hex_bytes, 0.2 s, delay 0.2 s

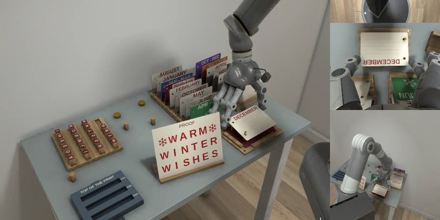R 245 629 822, 12 97 -22, -85 -1 -52, 133, tips 0 -79 176, 30 111 167, 0 77 178, -30 111 167. Base. Camera 692, -1 60 80, 100 2 0

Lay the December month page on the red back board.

7E07FD88380080080029D8007F07F78008008008008177FB800800800800800800
